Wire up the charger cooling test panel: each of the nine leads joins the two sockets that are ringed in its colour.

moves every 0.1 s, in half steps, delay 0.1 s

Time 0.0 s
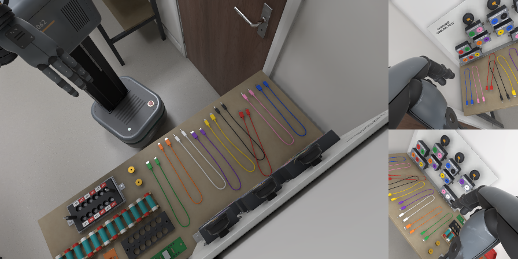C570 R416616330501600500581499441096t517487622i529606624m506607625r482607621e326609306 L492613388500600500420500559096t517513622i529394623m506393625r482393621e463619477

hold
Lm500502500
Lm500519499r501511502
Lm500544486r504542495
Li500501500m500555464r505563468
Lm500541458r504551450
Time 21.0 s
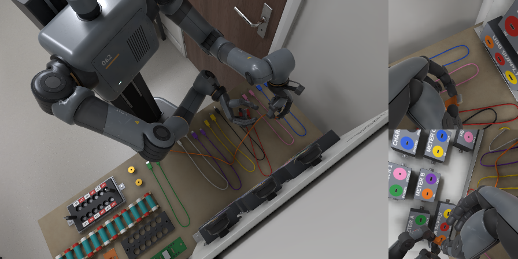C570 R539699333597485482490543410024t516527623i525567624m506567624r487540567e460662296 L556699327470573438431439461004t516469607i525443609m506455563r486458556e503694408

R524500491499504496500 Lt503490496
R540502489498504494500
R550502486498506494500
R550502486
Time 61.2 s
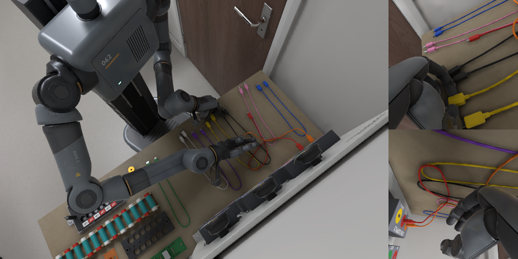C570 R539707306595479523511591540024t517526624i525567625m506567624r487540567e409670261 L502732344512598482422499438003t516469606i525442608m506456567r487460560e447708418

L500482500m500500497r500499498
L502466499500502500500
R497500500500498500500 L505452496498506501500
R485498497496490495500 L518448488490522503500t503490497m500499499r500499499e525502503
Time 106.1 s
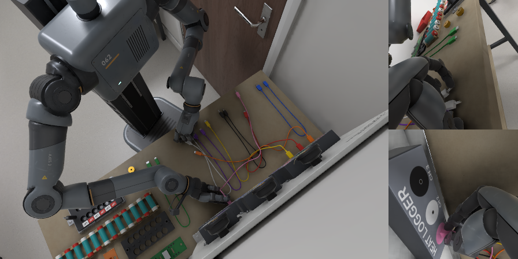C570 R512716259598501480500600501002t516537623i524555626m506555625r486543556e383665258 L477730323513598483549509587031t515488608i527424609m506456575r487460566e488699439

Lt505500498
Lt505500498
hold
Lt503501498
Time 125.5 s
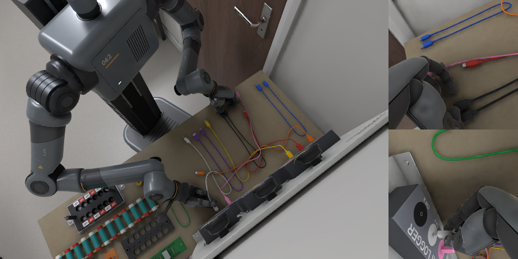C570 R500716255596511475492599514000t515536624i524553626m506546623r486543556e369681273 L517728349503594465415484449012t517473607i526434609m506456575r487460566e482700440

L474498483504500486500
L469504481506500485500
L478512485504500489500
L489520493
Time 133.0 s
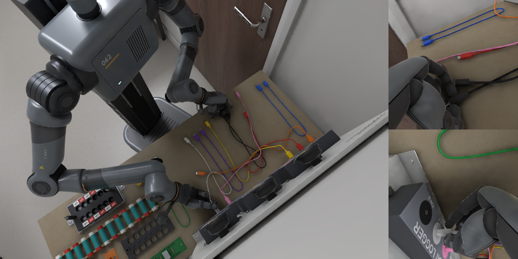C570 R501716253596511474493599514012t516532624i525563625m506558623r487541564e370681273 L511731346514594468414496449005t518470607i525441609m506456575r487460566e482702436

R472496507t500499500i500501500m500502500 Lt499502500i500501499
R454492513m500497500 L501502502t500498499i500503498m500500499r500500499
R444490519499498498500i500499500e442478518 L500498503t501493498i500506496m500500497r500500497
R443486528498494494500i500499500e437474524 L498488501t501490497i499508495
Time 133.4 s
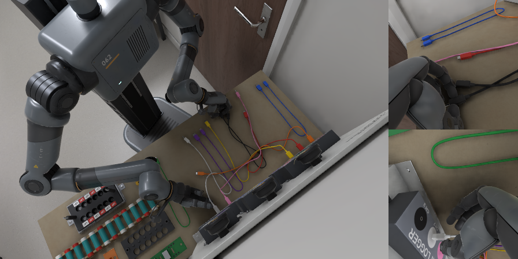C570 R495715255596511474493599514026t517526624i525568625m506569625r487540566e364678274 L511732345514594468414496449004t517470607i525444608m506456575r487460566e482702436

R462478545496484485500e443472522 L500472500t501493497i499506496m500500497r500500497
R486470562494472477500e458464508 L500460497500502500500t501496499i500505498m500500497r500500497
R508464578492462468500e478454485 L499454486501514504500t501497500m500500497r500500497
R520462586493458465500e496456472 L496456470500528510500m500500497r500500497
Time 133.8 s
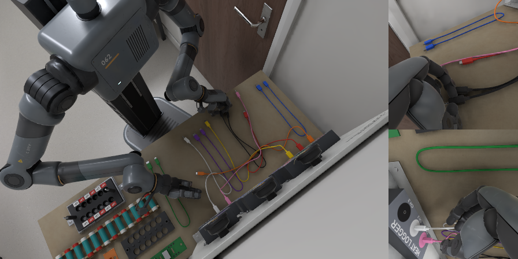C570 R487710264599500486501599510024t517526624i525567625m506567625r487540566e353672278 L511726346514594468414496449001t517467606i525444608m506456571r487460562e483702435

R521468575494462469500e509472475 L494466451501548514500m500500497r500500497
R515476557496470475500 L492474435501564520500m500500497
R501492540499478486500 L489480425501574524500t502496498m500500497r500499498
R485506527502482496500 L488482420501578524500t502495498i500506497m500500497e554478468
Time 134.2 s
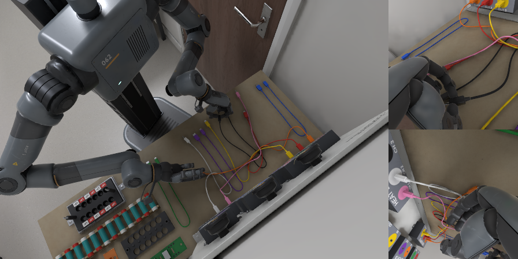C570 R491702281597478513521597509024t517526624i525567625m506567625r487540566e353666274 L509719336493595468403486480001t517468607i525445609m506456567r487460559e490700432

R471518528504480502500 L487482419501580524500t502493497i499507496m500499498r500499499e556474458
R464524531507480502500 L487482419500578526500i500508495r500499499e552474446
R470520524506484501500 L487484419500576526500t502492497i499509495m500499499r500499499
R483512514503490500500 L488484420500576523500t502491496i499510494r500499499
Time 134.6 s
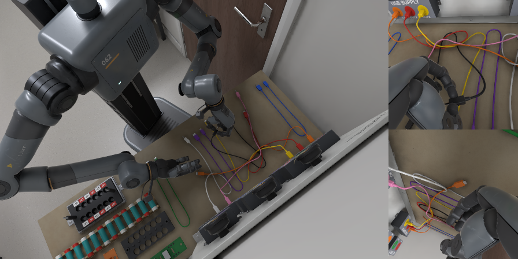C570 R485705288594476526520597514024t517526624i525567625m506567625r487540566e353658270 L504715319461591484412469536001t517467607i525445609m506455564r487458557e501695422

R494506505 L490482429498578514500
R498502501 L491482443495578507500t502489496i499511494
L493484459490576497500
L495486471488574492500
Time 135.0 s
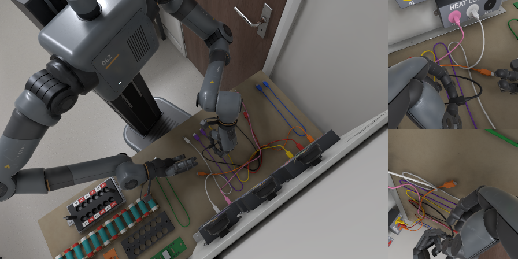C570 R483707290593476529520597516024t517526624i525567625m506567625r487540566e353655269 L501711305450586511450461578001t517467607i525445609m506455563r486457556e510687407

L495486478486572488500
L497486480486570488500
L495486481486570488500
L495486481486566488500
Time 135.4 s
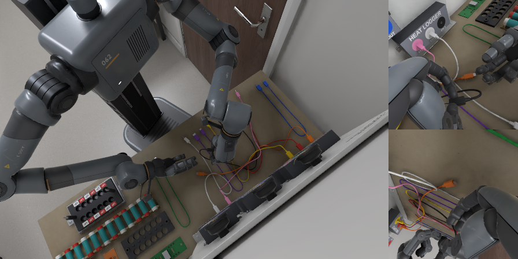C570 R483707291593476529520597516024t517526624i525567625m506567625r487540566e353655269 L501708300468591526496472596001t517467607i525445609m506455563r486457556e515680398

L496490488490548490500
L498494494495528494500
L500498497499512498500t503491497i499510494
Lt503495498i500507496
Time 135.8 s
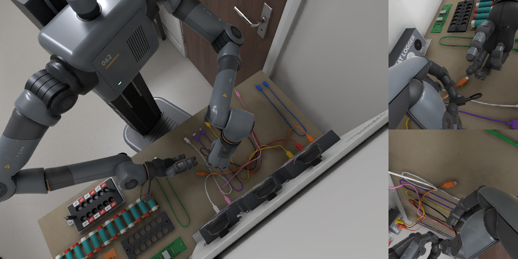C570 R483707290593476529520597516024t517526624i525567625m506567625r487540566e353655269 L500706297485595528530478593001t516467607i525445609m506455563r486457556e517676393

Lt503496499i500506497
hold
hold
R507500505 Lt501495498
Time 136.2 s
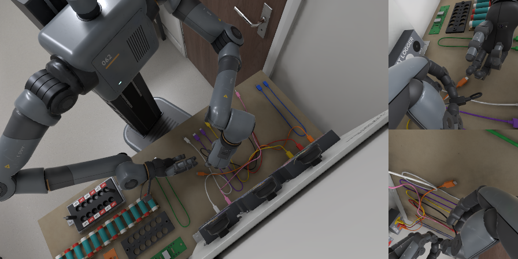C570 R483707290593476529520597516024t517526624i525567625m506567625r487540566e353655269 L501706297485595528531478592001t518468607i525445610m506455563r486457556e517675392

R516500510
R531500516501502502500
R541498523500504503500
R543496525498504501500
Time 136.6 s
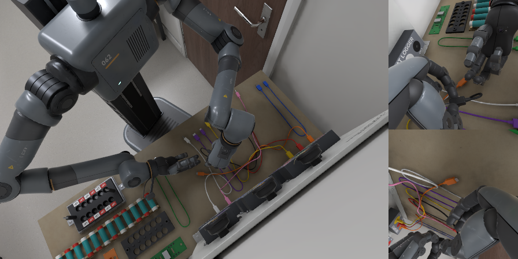C570 R487707292593476529519597517024t517526624i525567625m506567625r487540566e355659268 L501706297485595528531478592001t517468607i525445610m506455563r486457556e517675392

R539496523500504500500
R533496520
R527494515
R517496509
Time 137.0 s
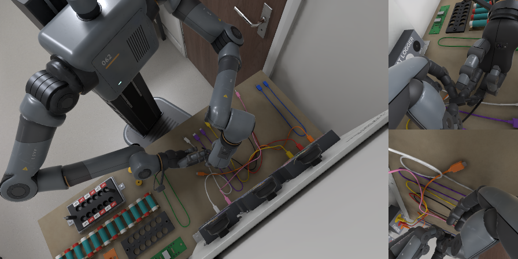C570 R495706297594477526519597516024t517526624i525567625m506567625r487540566e360668269 L501706297485595528531478592001t517468607i525445610m506455563r486457556e517675392

R509498505
R504498502
hold
hold
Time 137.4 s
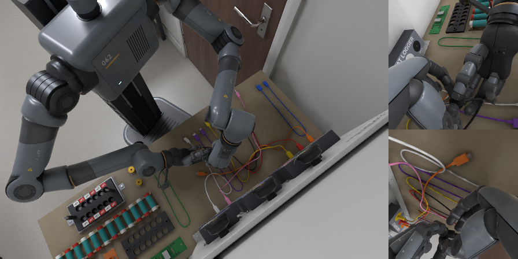C570 R498706299594477526519597516024t517526624i525567625m506567625r487540566e363670269 L501706297485595528531478592001t517468607i525445610m506455563r486457556e517675392

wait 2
Rt500506500i500496500m500494500
hold
Rt500505500i500495500m500494500
Rt500505500i500495500m500494500
Rt500505500i500495500m500494500
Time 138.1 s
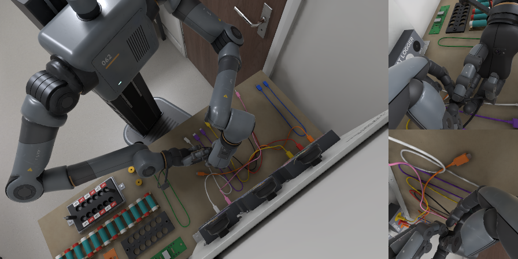C570 R498706299594477526519597516014t517532624i525563625m506562625r487540566e363670269 L501706297485595528531478592001t517468607i525445610m506455563r486457556e517675392

Rt500505500i500495500m500494500
Rt500501499i500495500m500494499
Ri500495500m500499499
Rt500509498i500497499m500495498 L498500501499502498500
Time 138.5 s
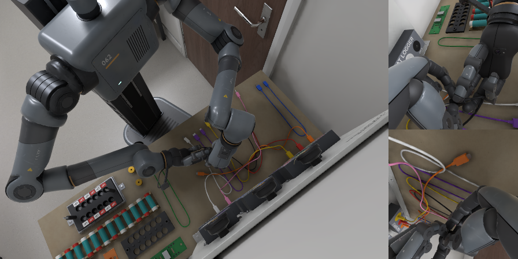C570 R498706299594477526519597516006t517534624i524558625m506556626r487540566e363670269 L501706297485595528531478592001t517468607i525445610m506455563r486457556e517675392

Rt502524492i499491496m500489494r500501498
Rt505536483i499485492m500483490r500500497 L500500500500500500500
Rt506539480i499482491m500481489r500500497
Rr500500497
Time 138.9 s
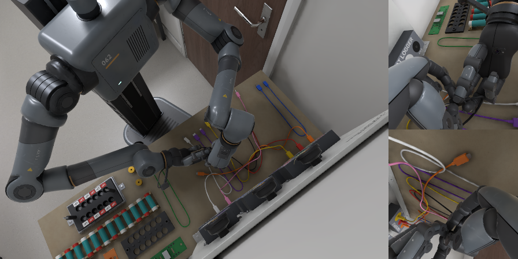C570 R498706299594477526519597516003t517536624i524556624m506555625r487541565e363670269 L500706297486595528532478592001t517468607i525445610m506455563r486457556e517675393

Rr500500497 Lt503495499i500506496
Rr500500497
Rr500500497
hold
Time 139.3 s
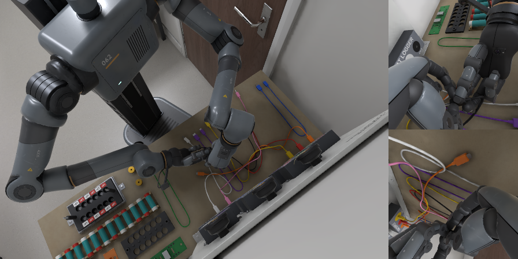C570 R498706299594477526519597516002t517537623i524556624m506555625r487540561e363670269 L501706297485595528532478592001t518468608i525445610m506455563r486457556e517675392

Rr500501497
hold
hold
Rr500501499 Lt501498499i500503498
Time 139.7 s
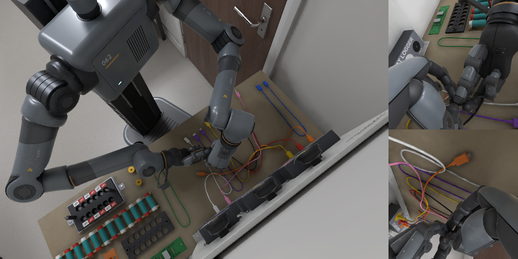C570 R498706299594477526519597516002t517537623i524556624m506555625r487541557e363670269 L501706297485595528532478592001t518468608i525445610m506455563r486457556e517675392

Lt500501500i500501500
Li500499500
Lt500502500i500498500
Lt500502500i500498499
Lt500503500i500497500
Lt500507500i501490500m500501504r500501504
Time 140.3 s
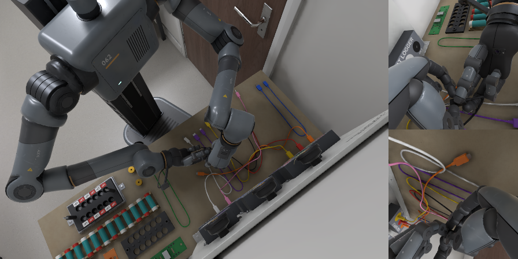C570 R498706299594477526519597516002t517537623i524556624m506555625r487542557e363670269 L500706297485595528532478592005t517471608i525443610m506455563r486457556e517675392

Lt500504500i501491500m500502507r500501505
Lt500501500m500502507r500501505
Li500499499m500500506r500501505
Lm500499505r500501505
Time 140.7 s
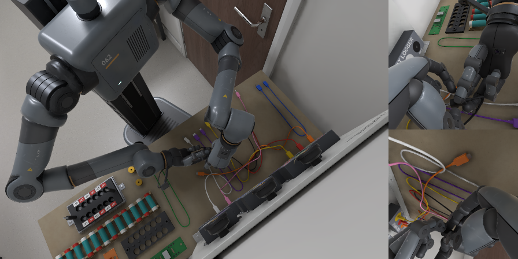C570 R498706299594477526519597516002t517537623i524556624m506555625r487542557e363670269 L501706297485595528532478592013t517474608i526433610m506457570r487459562e517675392

L500496500r500501504
L502486496
L505468491m500500501
L504462489
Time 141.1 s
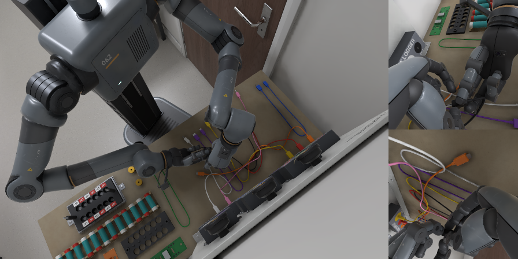C570 R498706299594477526519597516002t517537623i524556624m506555625r487542557e363670269 L501704296485595528532478592013t517474608i526434609m506456574r487460566e517675392

L503468490
L502480493
L502490499
hold
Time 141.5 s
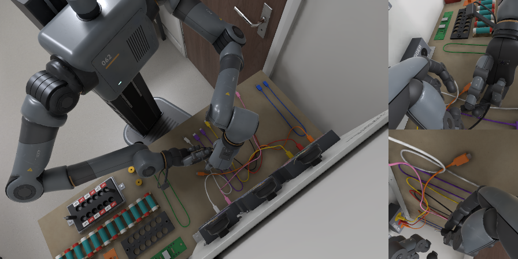C570 R498706299594477526519597516002t517537623i524556624m506555625r487542557e363670269 L502698294486595528532478592012t517474608i526434609m506456575r487460566e518672389

hold
hold
Le489512496
L499500498e470532488
Le457544481
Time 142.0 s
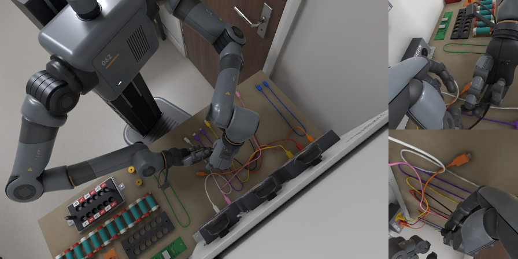C570 R498706299594477526519597516002t517537623i524556624m506555625r487542557e363670269 L502698295485595528532478592012t517474608i526434609m506456575r487460566e517673389

Le449546477
Le445542475
Le453530476
hold
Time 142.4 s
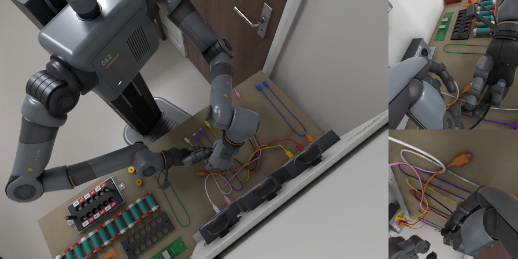C570 R498706299594477526519597516002t517537623i524556624m506555625r487542557e363670269 L502698294485595527531478592012t517474608i526434609m506456575r487460566e506682384

hold
hold
R496502485497504502500 L511502517492506503500i500499500e510504523
R489508463493510508500 L523506535485512507500e523510551
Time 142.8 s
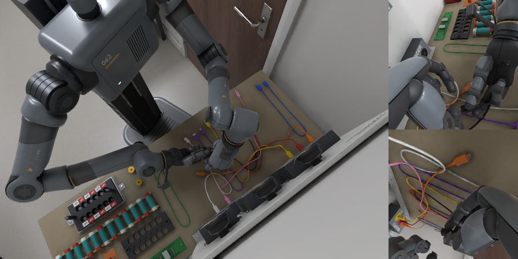C570 R498706299594477526519597516002t517537623i524556624m506555625r487542557e363670269 L502698294485595528531478592012t517474608i526434609m506456575r487460566e504684383

R482514435489516512500 L541512565476522514500
R476520412484522515500 L556516586466530519500
R469524397481528521500 L565522599461536518500
R466524392481530521500 L569526601462538513500
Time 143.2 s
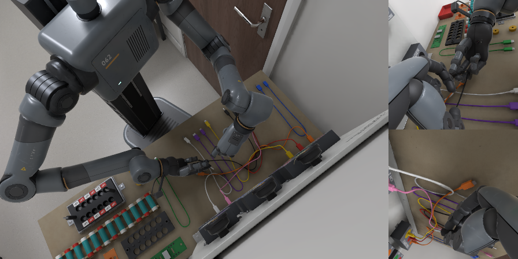C570 R494709285598486517513599506002t517537623i524556624m506555625r487542557e359666269 L510700306480597513546497589013t517474608i526433609m506456575r487460566e507688397

R468520395482530519500 L572530594466538499500
R471518403482528519500 L574536584471538482500
R483516417485522517500 L575544581474538470500
R493512429489516511500 L574548577474534464500
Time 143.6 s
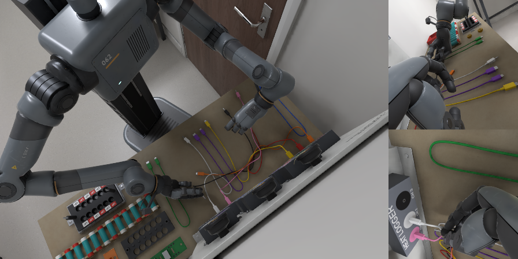C570 R487714262600503496497600491002t517537623i524556624m506555625r487542557e357661268 L525707326482598493570517570013t517474608i526433609m506456575r487460566e507691414

R501506453495510507500 L558550561479528471500
R506502475 L541550542487520480500
R505500491 L521540519494510489500
L507528505
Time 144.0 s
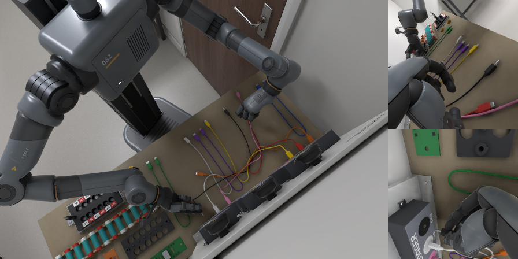C570 R487716251599508488491599487002t517537623i524556624m506555625r487542557e359659266 L539718339500598479585511551013t517474608i526433609m506456575r487460566e507690424

L500512500500500497500
hold
hold
R503498498501500502500 L487504510500498500500
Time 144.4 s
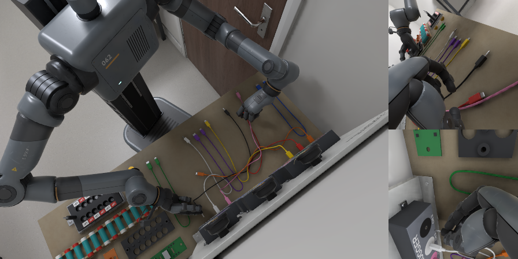C570 R487716250599508488490599487002t517537623i524556624m506555625r487542557e359660266 L540721339502598479586509550013t517474608i526433609m506456575r487460566e506691425

R507498492502502503500 L475508520500494500500e472518522
R508498488502502503500 L461514531500492500500
R507498487504502502500 L453518534500492500500
R507498487 L464524529500492500500
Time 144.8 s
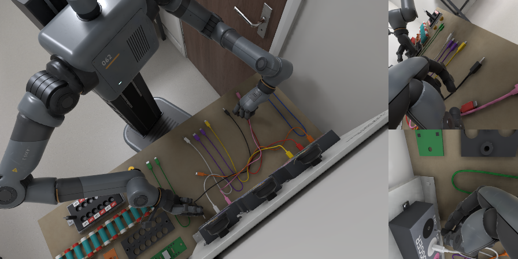C570 R489716249599510487489599489002t517537623i524556624m506555625r487542557e361658265 L535723343503598479584509553013t517474608i526433609m506456575r487460566e501694430

R507498487 L478528517
R507500487 L491528507501498502500
R508498488 L498524501
R507498492 L503518500
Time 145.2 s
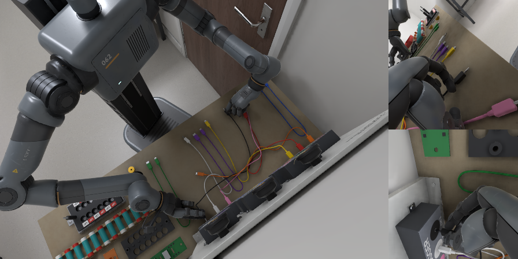C570 R490716246599510487488599490002t517537623i524557624m506555625r487542557e363657263 L529729347504598479582509556013t517474608i526433609m506456575r487460566e494696435

L510508503
L519508505500500500500
L528506506
L527504499i500501500
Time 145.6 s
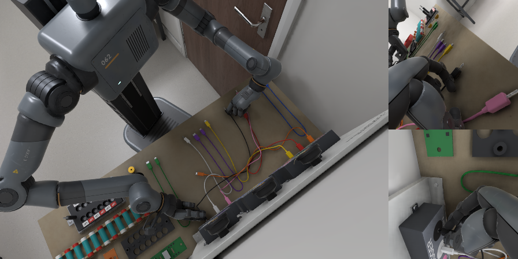C570 R491716245599510487488599490002t517537623i524557624m506555625r487542557e364657263 L531731348503598479582510556012t517473607i526433609m506456575r487460566e495696435

L525502490
L518504484t499502501
L511504479t499503501
L505504481
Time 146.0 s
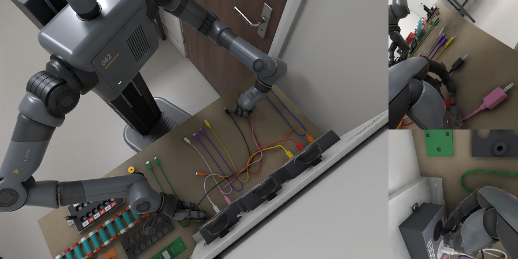C570 R491716246599510487488599490002t517537623i524557624m506555625r487542557e364657263 L536731346504598479582509556011t518473607i526434609m506456575r487460566e498695432

L504504486
L504504492
Lt499502502
hold
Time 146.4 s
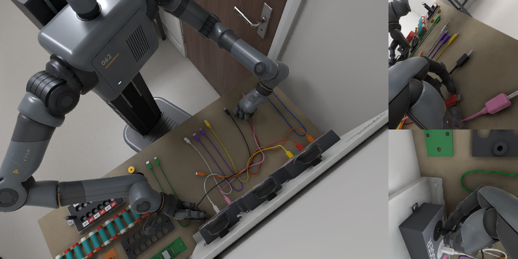C570 R491716246599510487488599490002t517537623i524557624m506555625r487542557e364657263 L537731344504598479582509557013t517474607i526434609m506456575r487460566e499695430

hold
hold
hold
hold
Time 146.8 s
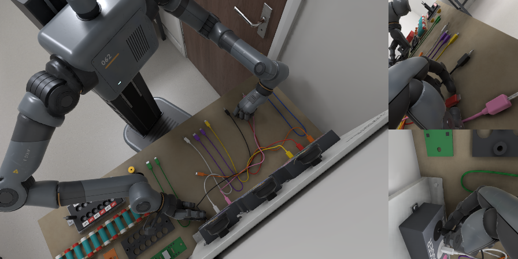C570 R491716245599510487488599490002t517537623i524557624m506555625r487542557e364657263 L537731344504598479582509557013t517474607i526434609m506456575r487460566e499695430

hold
hold
hold
hold
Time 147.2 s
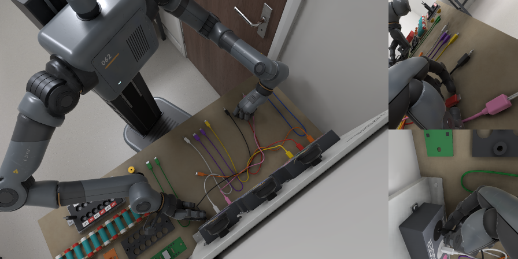C570 R491716245599510487488599490002t517537623i524557624m506555625r487542557e364657263 L537731344504598479582509557013t517474607i526434609m506456575r487460566e499695430

Lt499502502
hold
hold
hold
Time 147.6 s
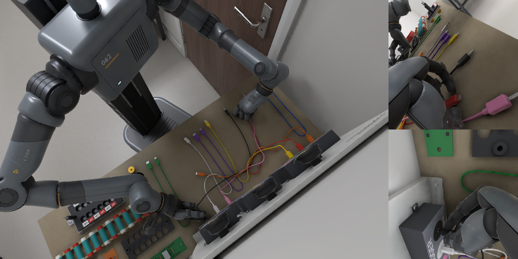C570 R491716245599510487488599490002t517537623i524557624m506555625r487542557e364657263 L537731344504598479582509557013t517474608i526434609m506456575r487460566e499695430

R507496489t507542476i498478490m500478487r500501500
R512492480t508546470i498475487m500475484
R517490474t509547469i498474487
R521488468i498473486m500474483
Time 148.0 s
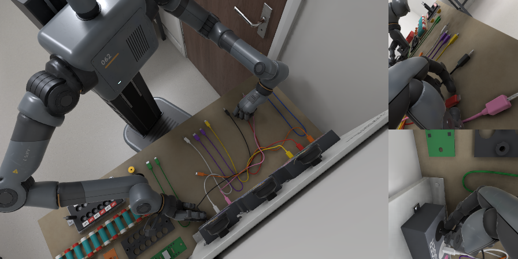C570 R491715245599511488488599491002t515538623i524557624m506556625r486543557e364656262 L537731344504598479582509556013t517474608i526434609m506456575r487460566e499695430

R519486469t510546469i498474487
R517486474496500498500
R510492484e500508503
R502496496e492514509
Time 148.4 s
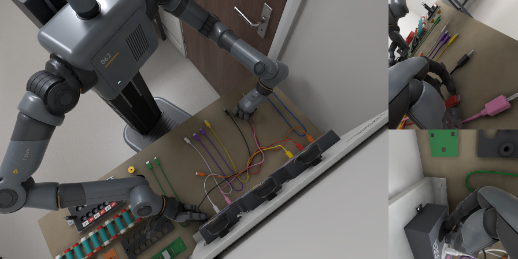C570 R492715244599512488487599491001t515539623i524558625m506557625r486543557e366655261 L537731344504598479582509556013t516474608i526434609m506456575r487460566e499695430

R498500504 Lt501502501
R498502507
R498502507
hold
